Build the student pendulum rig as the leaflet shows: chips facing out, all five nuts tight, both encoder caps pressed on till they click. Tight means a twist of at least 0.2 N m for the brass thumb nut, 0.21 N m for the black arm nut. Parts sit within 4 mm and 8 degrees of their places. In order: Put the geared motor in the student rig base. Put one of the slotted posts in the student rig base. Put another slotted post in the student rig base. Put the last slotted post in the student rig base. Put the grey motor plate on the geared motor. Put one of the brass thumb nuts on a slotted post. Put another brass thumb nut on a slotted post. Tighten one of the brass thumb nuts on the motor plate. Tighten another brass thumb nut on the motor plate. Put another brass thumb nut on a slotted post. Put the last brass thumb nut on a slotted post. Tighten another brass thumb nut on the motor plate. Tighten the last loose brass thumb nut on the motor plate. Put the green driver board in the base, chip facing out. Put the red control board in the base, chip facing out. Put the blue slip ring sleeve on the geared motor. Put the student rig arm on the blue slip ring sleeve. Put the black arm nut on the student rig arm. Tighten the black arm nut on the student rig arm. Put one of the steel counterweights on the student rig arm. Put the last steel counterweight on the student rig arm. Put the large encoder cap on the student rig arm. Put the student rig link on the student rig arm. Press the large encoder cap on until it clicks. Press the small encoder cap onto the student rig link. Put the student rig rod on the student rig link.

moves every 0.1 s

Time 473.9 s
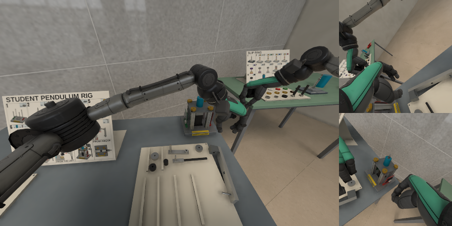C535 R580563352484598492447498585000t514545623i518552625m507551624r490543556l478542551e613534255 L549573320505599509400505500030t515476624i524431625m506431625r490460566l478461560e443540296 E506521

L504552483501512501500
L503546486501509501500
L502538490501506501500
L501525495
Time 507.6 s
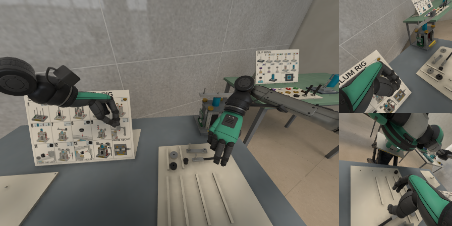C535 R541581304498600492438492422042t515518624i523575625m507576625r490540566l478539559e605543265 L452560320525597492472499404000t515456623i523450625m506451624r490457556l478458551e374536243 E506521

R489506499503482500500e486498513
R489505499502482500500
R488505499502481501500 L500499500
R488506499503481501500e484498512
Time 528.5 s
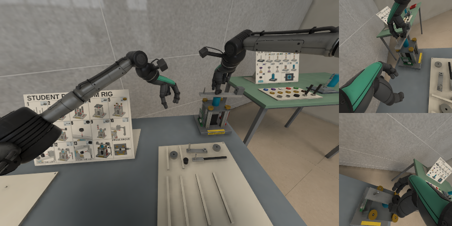C535 R555555377500600500519500598035t515522624i523572625m506572625r490540566l478539559e582507273 L500564358513598486431499428047t515484624i523422625m507422625r490460566l479461560e419542291 E506521

R493500493
R492500486e506490492
R513499483e518490486
R536499487e526497484
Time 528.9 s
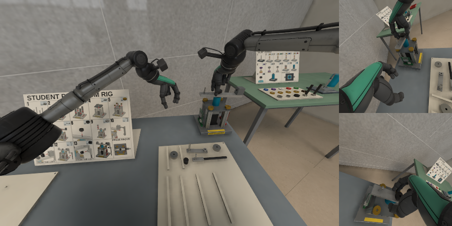C535 R555555372500600501518499598038t515522624i523572625m507578626r490540566l478539559e586505270 L500564358513598486431499428047t515484624i523422625m507422625r490460566l479461560e420542291 E506521

R535500505m499493499e510507498
R517501522m499492499e486514514
R486500526m500498500e469511521
R465500516
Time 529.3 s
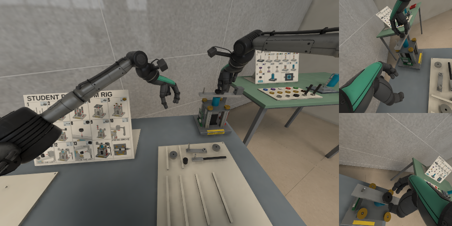C535 R561555378500600500519500598035t514521624i523572625m506571625r490540566l478539559e582508273 L500564358513598486431499428047t515484624i523422625m507422625r490460566l479461560e419542291 E506521

R467500494m500501500
R482500477t508507500
R516500474t502503500
R538499482
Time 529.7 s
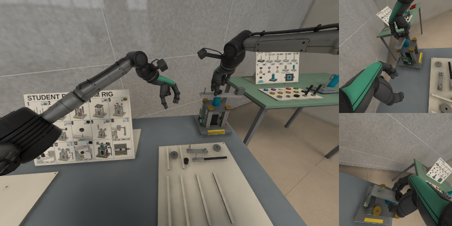C535 R555555373500600501518499598037t516522624i523572625m507577626r490540566l478539559e586505270 L500564358513598486431499428047t515484624i523422625m507422625r490460566l479461560e420542291 E506521

R535500504t499500500e510505497
R515501522m499493498e484510513
R485499526m500499500
R466500517
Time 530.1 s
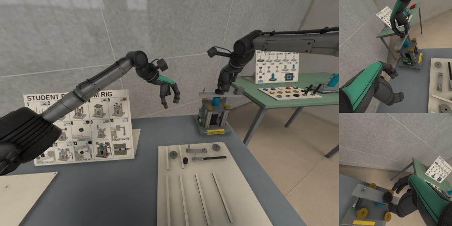C535 R561555378500600500519500598035t513521624i523572625m506571625r490540566l478539559e582508273 L500564358513598486431499428047t515484624i523422625m507422625r490460566l479461560e419542291 E506521

R467500495
R482500477t507507500
R515499473t503503500e529486479
R538499482t501500500e531495480
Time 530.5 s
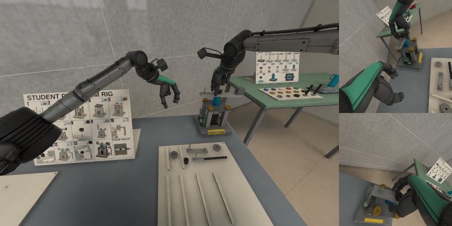C535 R555555373500600501518499598037t515522624i523572625m508577627r490540566l478539559e586505270 L500564358513598486431499428047t515484624i523422625m507422625r490460566l479461560e420542291 E506521

R536500504e511505496
R516501522m499492498e486514515 L501500499
R485500526m500498499e468511522
R466500517
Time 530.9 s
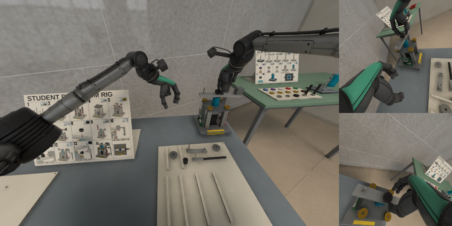C535 R561555378500600500519500598036t514521624i523572625m506571625r490540566l478539559e582508273 L500564358513598486431499428047t515484624i523422625m507422625r490460566l479461560e419542291 E506521

R467499495m500501500
R482500477t506507500
R516500473
R539499482t500501500e531495481
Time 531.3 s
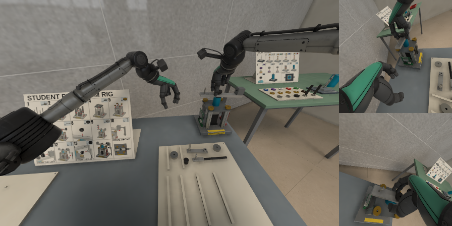C535 R554555373500600501518499598037t516522624i523572625m508577626r490540566l478539559e586505270 L500564358513598486431499428047t515484624i523422625m507422625r490460566l479461560e420542291 E506521

R536500505e509505498
R516501522m499492499e485512514
R485500525m500498500
R466499517
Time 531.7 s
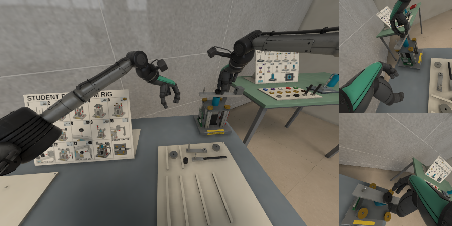C535 R561555378500600500519500598035t514521624i523572625m506571625r490540566l478539559e582508273 L500564358513598486431499428047t515484624i523422625m507422625r490460566l479461560e419542291 E506521

R467500495m500501500
R482500477t507507500
R516499473t502503500e528485480
R538499482t500501500e530493480
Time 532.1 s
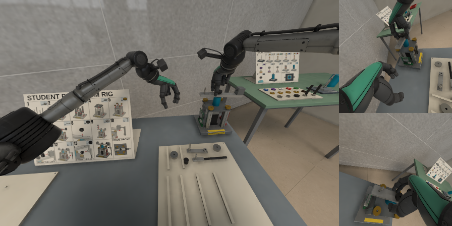C535 R555555373500600501518499598037t515522624i523572625m507577626r490540566l478539559e585504270 L500564358513598486431499428047t515484624i523422625m507422625r490460566l479461560e420542291 E506521

R536501504
R516501522m499493498
R485500526m500498500
R466500517
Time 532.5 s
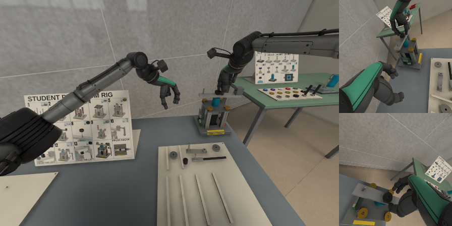C535 R561556379500600500519500598035t513521624i523572625m506571625r490540566l478539559e582509273 L500565358513598486431499428047t515484624i523422625m507422625r490460566l479461560e419543291 E506521

R467499495t502500500m500501500
R482500477t508506500e512483486
R515500473t502503500e528484478
R538499482t500501500e529494482
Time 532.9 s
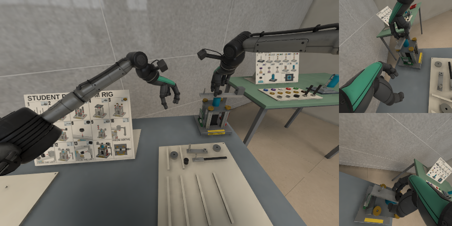C535 R555555373500600501518499598038t516521624i523572625m507577626r490540566l478539559e585504270 L500565358513598486431499428047t515484624i523422625m507422625r490460566l479461560e420542291 E506521

R536500504m499495499
R517501521m499492499
R488500517m500498500
R470500504
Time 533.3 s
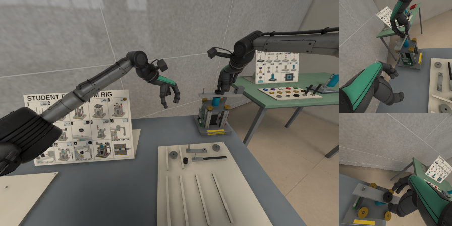C535 R561556377500600500519500598035t515522624i523572625m506571625r490540566l478539559e584508272 L500564358513598486431499428047t515484624i523422625m507422625r490460566l479461560e419542291 E506521

R476499498
R491498498
R500499499
hold
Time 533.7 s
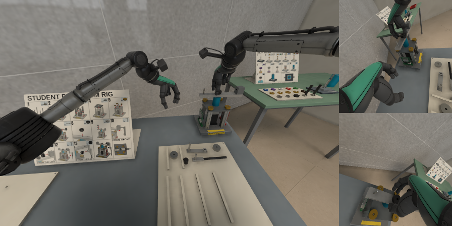C535 R555556376500600500519500598035t515522624i523572625m506571625r490540566l478539559e582507273 L500564358513598486431499428047t515484624i523422625m507422625r490460566l479461560e419542291 E506521

hold
hold
R493499494
R492500488e505491492
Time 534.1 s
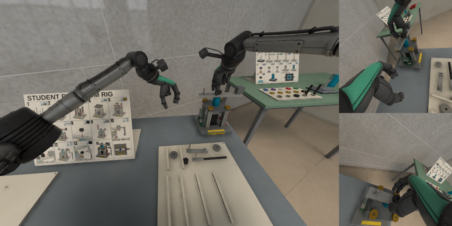C535 R554556376500600500519500598035t515522624i523572625m506571625r490540566l478539559e582506272 L500564358513598486431499428047t515484624i523422625m507422625r490460566l479461560e419542291 E506521

R513500484e517491487
R536500487e526497484
R534501505e510507498
R516501521m499494499
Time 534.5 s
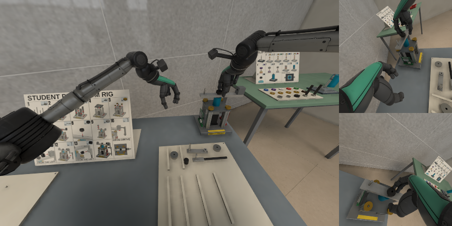C535 R563556373500600501519499598037t515522624i524574626m507573625r490540566l478539559e588505269 L500565358513598486431499428047t515484624i523422625m507422625r490460566l479461560e419542291 E506521

R487500517m500499500
R471500503
R481499495
R501498494501499501500
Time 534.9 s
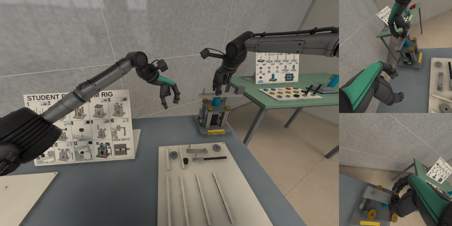C535 R556556376501600500519500598035t515521624i523572625m506572625r490540566l478539559e583507272 L500565358513598486431499428047t515484624i523422625m507422625r490460566l479461560e420542291 E506521

R509499497500493501500
R505500499500487500500
R500501500500483500500e508505498
R498500500500482500500
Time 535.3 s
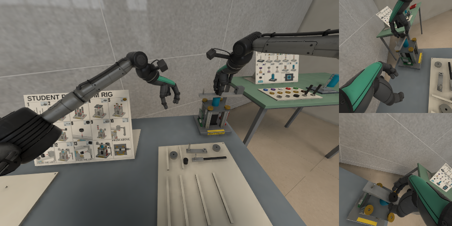C535 R558556376500600501503499600035t515522624i523572625m506572625r490540566l478539559e586508271 L500565358513598486431499428047t515484624i523422625m507422625r490460566l479461560e419542291 E506521

R499499499500483501500
R500499499500483501500
R501499500500483501500
R500500500500482500500
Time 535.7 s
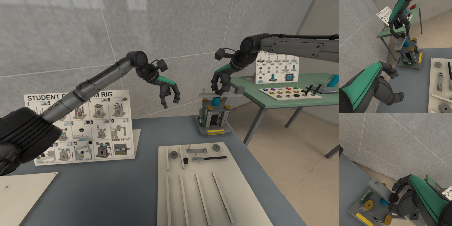C535 R558556376500600500477499597035t515522624i523572625m506572625r490540566l478539559e589513272 L500564358513598486431499428047t515484624i523422625m507422625r490460566l479461560e419542291 E506521

R500500499500482500500
R500499499500483500500
R500499499500483501500
R499500500500483501500t500502500i500498500m500497500
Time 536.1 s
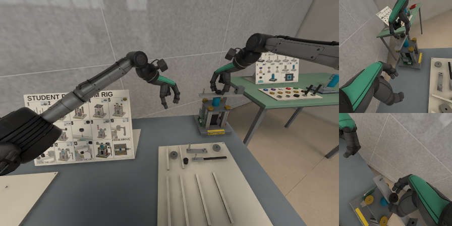C535 R558556376500600500454500589035t515522624i523572625m506572625r490540566l478539559e588517274 L500564358513598486431499428047t515484624i523422625m507422625r490460566l479461560e419542291 E506521

R499500500500489500500t500505500i500496500m500495500
Ri500496500m500495500
Rt500504500i500496500m500495500
Rt500499500i500496500m500495500
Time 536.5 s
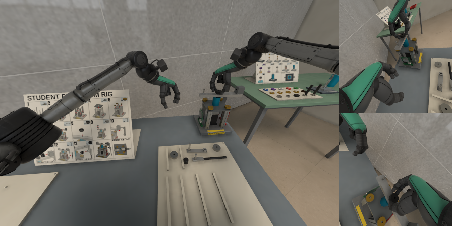C535 R558556376500600500445500584026t515525624i523567625m506566625r490540566l478539559e587519275 L500564358513598486431499428047t515484624i523422625m507422625r490460566l479461560e419542291 E506521

Rt500499500i500496500m500495500
Ri500495500m500500499
Ri500495500m500501499
Ri500495500
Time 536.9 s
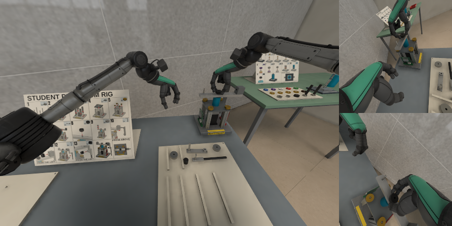C535 R558556376500600500445500584024t515524625i523562625m507565625r490540566l478539559e586519275 L500564358513598486431499428047t515484624i523422625m507422625r490460566l479461560e419542291 E506521

Rt501508498i500497499m500497499
Rt502520495i499492497m499491497r500501498l501500498
R501499499t502521495i498491497m499490497r500500497
R502499499t502522493i498490496m499490496r500500497l501500497
